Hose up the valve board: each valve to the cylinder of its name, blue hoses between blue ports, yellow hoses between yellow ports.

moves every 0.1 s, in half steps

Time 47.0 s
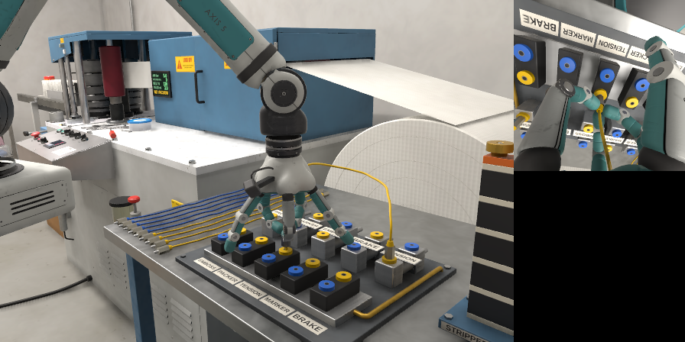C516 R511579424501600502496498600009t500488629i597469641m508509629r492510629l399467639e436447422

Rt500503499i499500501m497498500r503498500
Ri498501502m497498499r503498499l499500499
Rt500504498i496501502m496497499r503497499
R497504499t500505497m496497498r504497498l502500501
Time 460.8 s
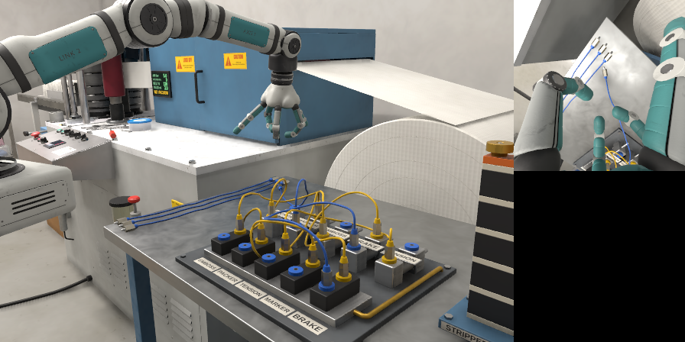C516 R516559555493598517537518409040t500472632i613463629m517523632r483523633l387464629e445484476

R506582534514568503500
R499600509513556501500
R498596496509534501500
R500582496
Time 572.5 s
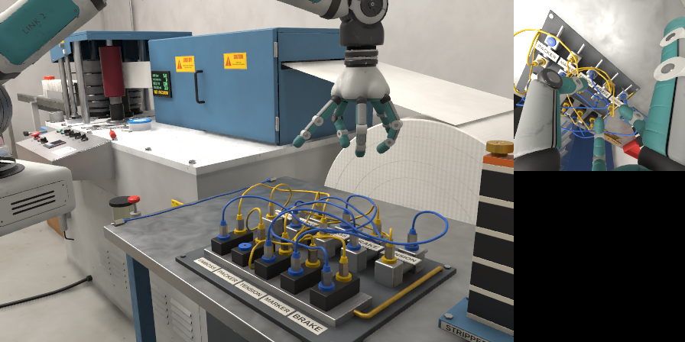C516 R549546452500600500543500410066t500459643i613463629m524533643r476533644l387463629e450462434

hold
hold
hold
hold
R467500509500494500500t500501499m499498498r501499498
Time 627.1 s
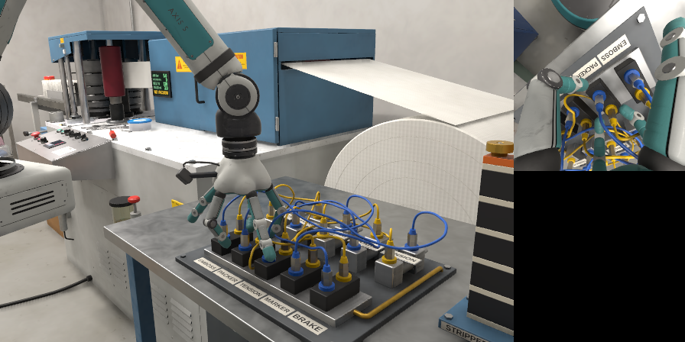C516 R493581431501600500577499564066t500460642i612463629m525535643r476533643l391465633e426441425

Rl496499496
R499498498m499500500l496498496
R499496498
R499494498m499499500
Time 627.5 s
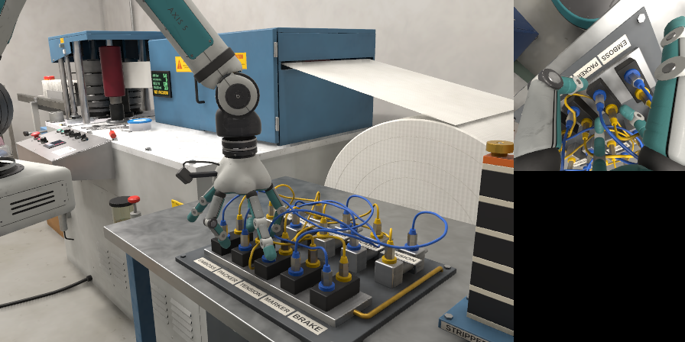C516 R493580431501600500577499564067t500459643i613463629m525535643r476533643l388464630e426441425

R497492497l498499498
R496490495501502502500m500499500l499500499
R493488494m500499500
R493482494
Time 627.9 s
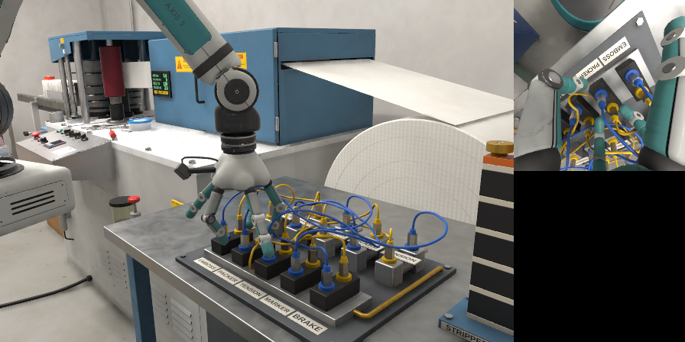C516 R492578430500600501577500564066t500459643i613463629m525534643r476533643l388464630e424440424

R492476492
R492476492498500501500
R493478494
R496478495
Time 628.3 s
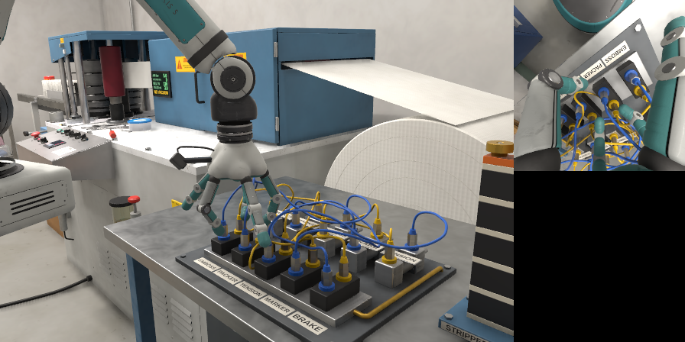C516 R491573428500600500577500564066t500459643i613463629m524533643r476533643l389464631e420438424

R497474497
R497468499
R499462498
R499454498
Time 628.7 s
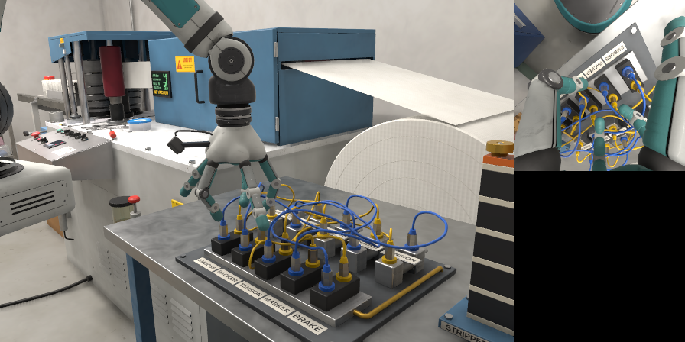C516 R491565428500600500577500564066t500459643i613463629m524533643r476533643l389464631e415436423

R500448500
R500444500
R500442500
R500446500
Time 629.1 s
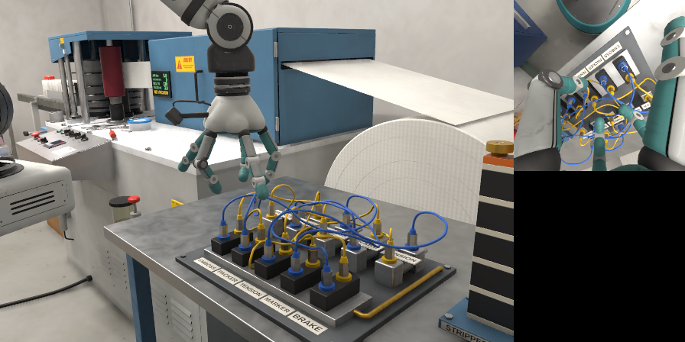C516 R491553428500600500577500564066t500459643i613463629m524533643r476533643l389464631e407434423

R498454501
R497466499
R499476498
R500486500
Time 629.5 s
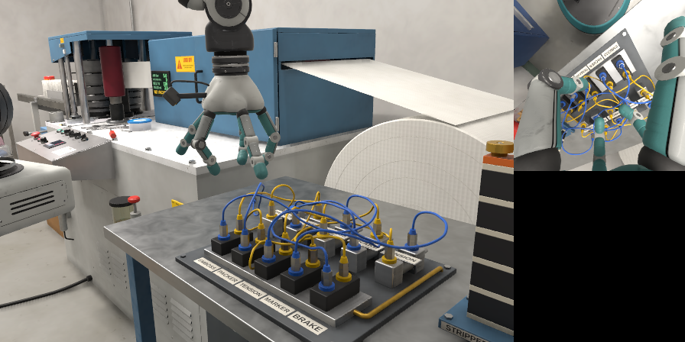C516 R490546428500600500577500564066t500459643i613463629m524533643r476533643l389464631e403432423

hold
R500500500
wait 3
R499500498
hold
R499500498
hold
hold
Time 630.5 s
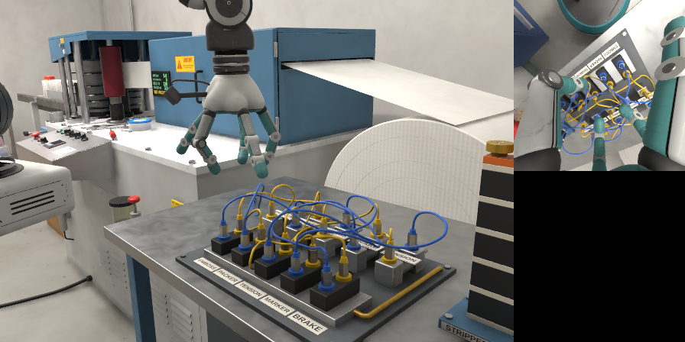C516 R491546428500600500577500564066t500459643i613463629m524533643r476533643l389464631e403432423

R502500530500510500500t500503496m498497496r502497496
R503502564499522503500t500506492m496494492r504495492
R504504592497534503500t500509490m494492490r505492490
R506506608498546505500t500509494m498497498r502497498
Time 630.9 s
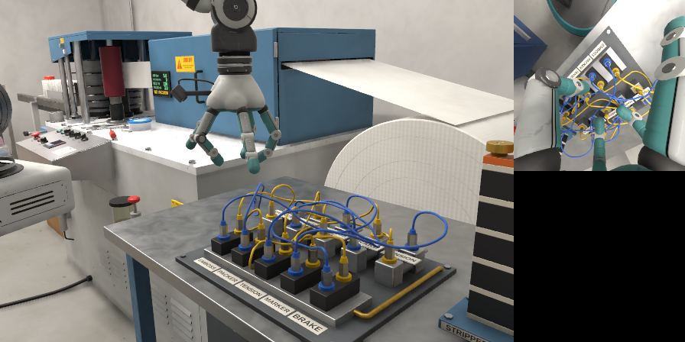C516 R491547440498600499586502551053t500465636i613463629m520528637r480528637l389464631e406433425

R506506614499558507500t500506498i498501502m497496499r503496499l500500499
R507506616499566507500t500495504i500500501m500500499r500500499l499500498
R506506614500568506500t500497500m498498496r501498496
R508506612503570507500t500499498r501499497
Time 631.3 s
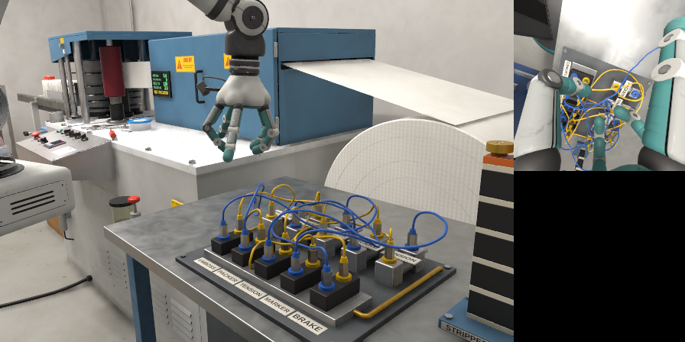C516 R493549466492600499600508505048t500466636i613463629m519525634r482525634l391465633e415437434

R508504607503572507500t500504496m498498498r502498498
R506504604503574507500t500504498
R504506602505574507500t500503499i501500499m497496498r503496498l496499496
R506506602507572506500t500511494i499501501m493490493r507490493l499499499
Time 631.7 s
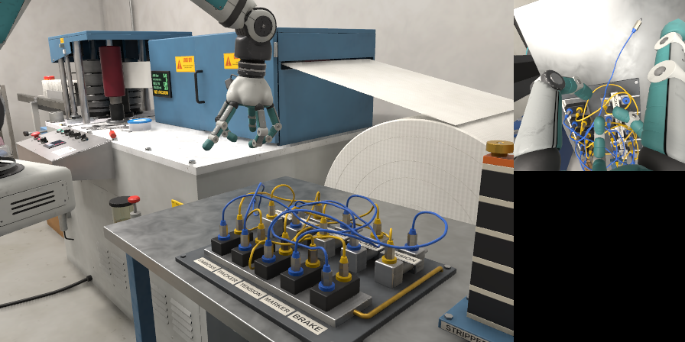C516 R494550490488599506586513451042t500471633i611464631m517523632r483523632l391465633e422442442

R506506604509572505500t500499500i502500498m500500501r500500501l496498496
R505508606509574505500t500502499i502499498m500499500r500499500
R504514609509572505500t500495503i504499496m504505504r496505504l496499496
R506524608510568502500l496499496
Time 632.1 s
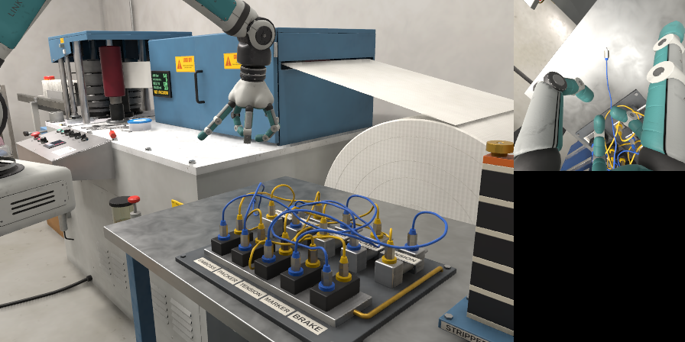C516 R495553514490598517547520414036t500473631i610464631m515520631r485521631l391464632e426447451

R504548594510564502500i503499497
R505572574509558501500
R504592540506546500500
R500600511506532498500
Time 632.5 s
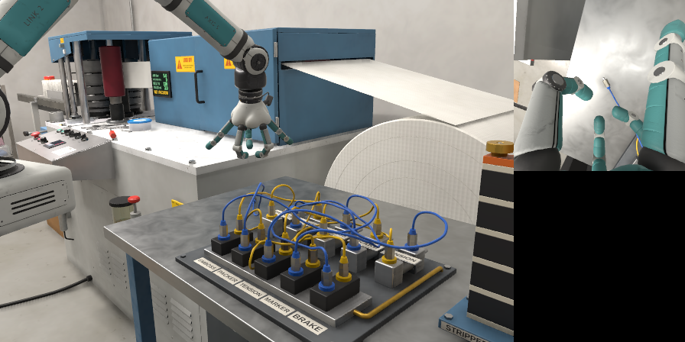C516 R496568531498597524507524403041t500471632i611464631m517523633r483523633l391464632e430454460

R500590496504516498500
R500574494
R500558496
R501540497
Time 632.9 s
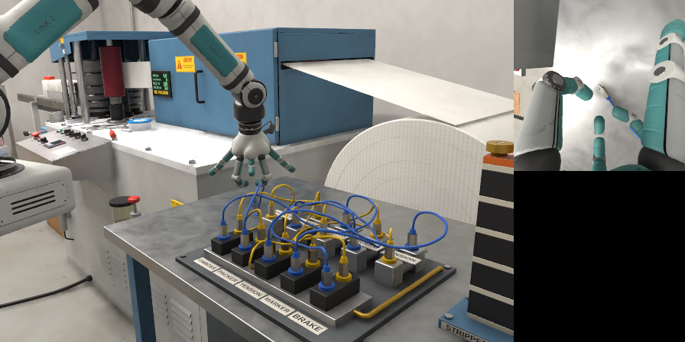C516 R496586531500597525500525403041t500471632i611464631m517523633r483523633l391464632e435461464

R501518497
R499504498
hold
hold
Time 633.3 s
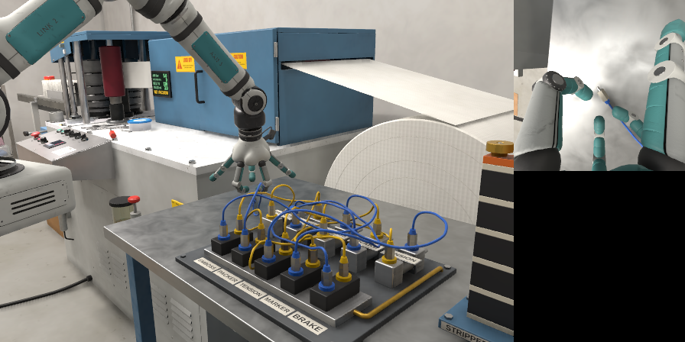C516 R496588531500597526500526403041t500471632i611464631m517523633r483523633l391464632e436462465

hold
hold
R499496498
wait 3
R500522496502502499500
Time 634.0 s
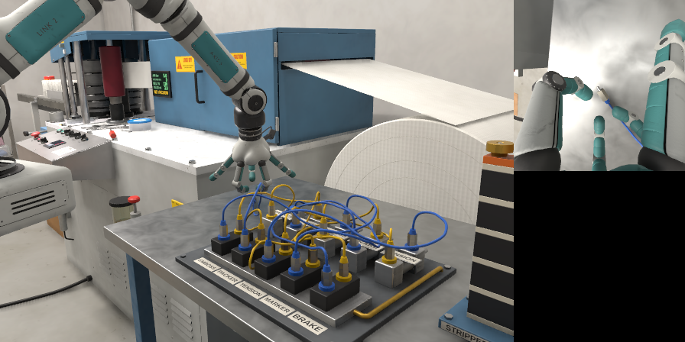C516 R496588531500597526500526403041t500471632i611464631m517523633r483523633l391464632e436462465

R502544495
R501542497
R502526499
R499514498
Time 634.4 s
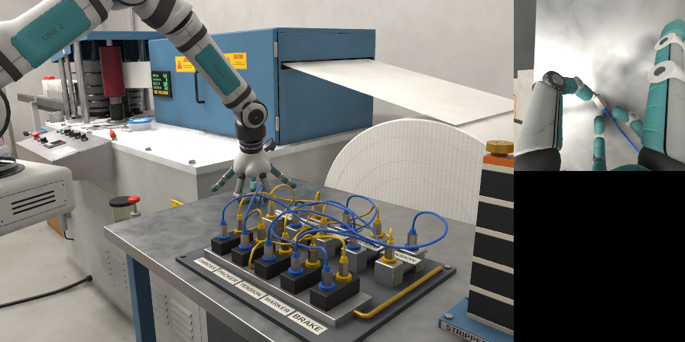C516 R497597531500597526500526403041t500471632i611464631m517523633r483523633l391464632e439466467

R499506498t500503500m499499500r501498500
R499502498t500506500m497496500r503496500
hold
R499500498t500505500m497496500r503496500
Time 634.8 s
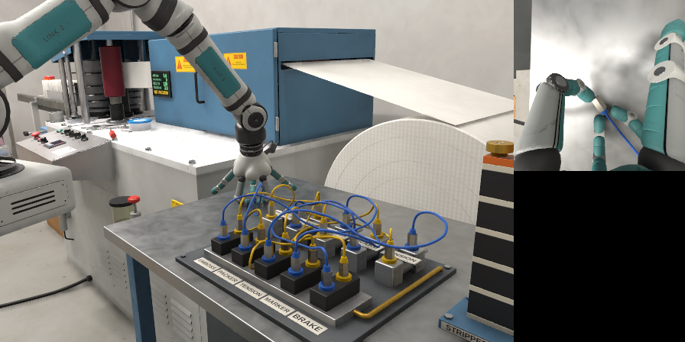C516 R497598531500596526499526404033t500476632i611464631m515520633r485520633l391464632e439467467

R499502498t500504500i501499498m497496500r503496500
Rt500504500m497496500r503496500
R499496498t500504500m497496500r503496500
R499490498t500499500m497496500r503496500
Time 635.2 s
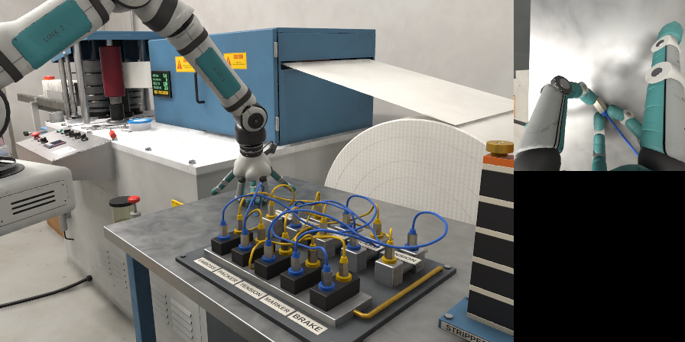C516 R497598531500596526499526404024t500480633i609464633m512516633r488516633l391464632e439467467

R499482498t500499500m499499499r501499499
R499468498t500501499i503499497m499499498r501499498l497499497
R499454498t500504498i501500499m498498497r502498497l500500499
R499454498t500506497i497501502m497497497r503497497l503501503
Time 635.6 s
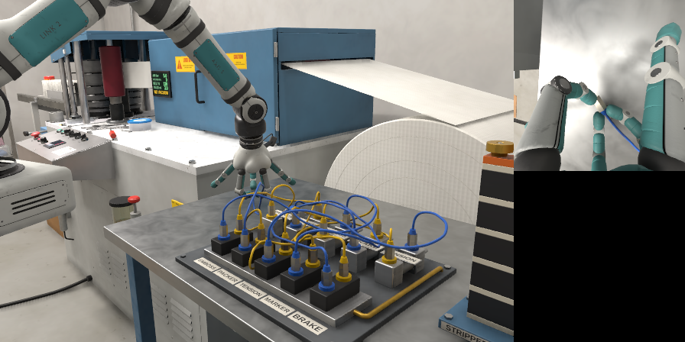C516 R497592531501596526499526404021t500481632i608464633m512515632r489515632l391465633e437463465

R499464498i495502504l505502504
R497480499i495502504m496496497r504496497l505502504
Ri498501502l505502504
Ri499500500l506502504
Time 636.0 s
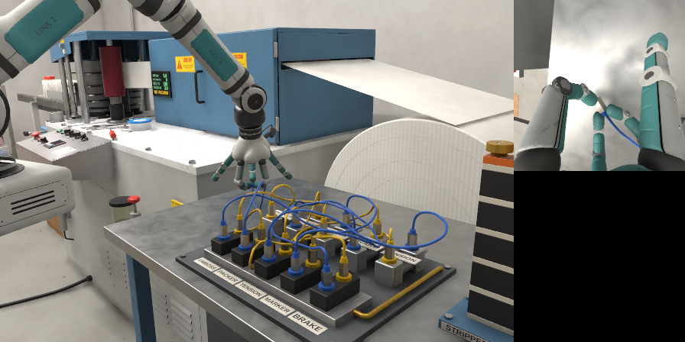C516 R497587531500596526500526404020t500482632i600467640m512514632r488514632l397467638e436461464

Rm496497497
Rl502501501
Ri496502503l503501502
R501494497t500504497i494502504m495497497r505497497l504501502
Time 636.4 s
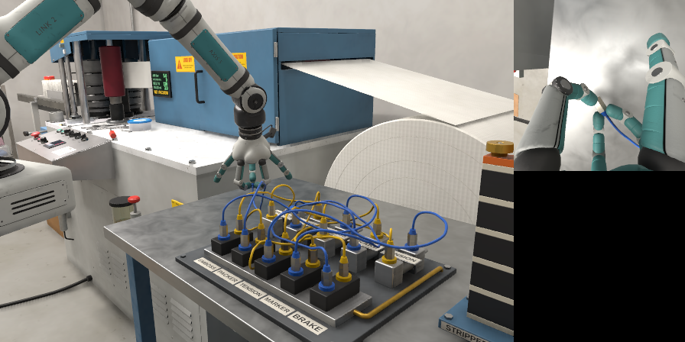C516 R497587531500596526500526404020t500482632i599467640m512514632r488514632l402468641e436461464

R503470492500498500500
R505442487500496500500t500505497i498501501
R508414477500490500500i499500500l503501501
R512394471500484500500i499500500l504501502
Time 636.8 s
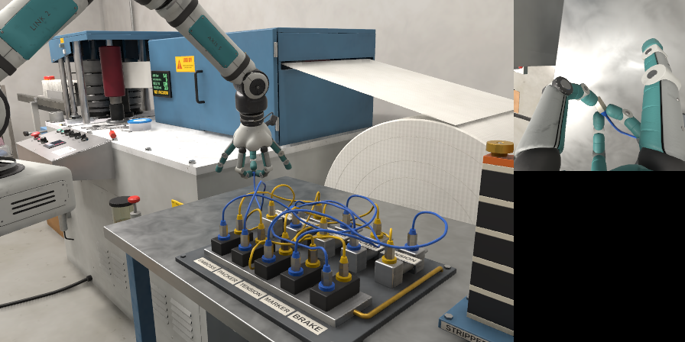C516 R498575528499596526503526404020t500482632i594469643m512514632r488514632l406470643e433456460

R517384463496482502500
R522386454491480499500i497501501r505496496l503501502
R527392441477476497500
R533404428463476494500i497501501
